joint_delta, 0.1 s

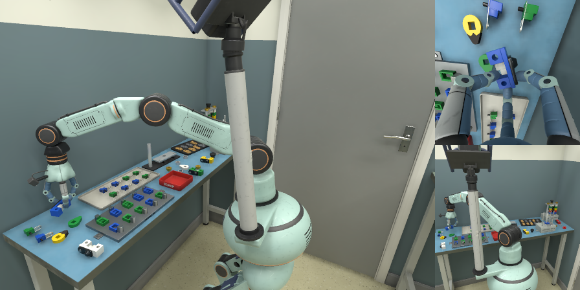R joints -34 51 51 -1 70 58, 528 382 70, -4 7 -100, 91 -41 -6, 25, tips 0 -24 146, 19 13 146, -12 7 143. Torso joints 244. Base. Camera -297 813 597, 42 -83 -36, -89 -46 3

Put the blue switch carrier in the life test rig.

R501498502501499499485t500516493i487481490m509495495 B500498500
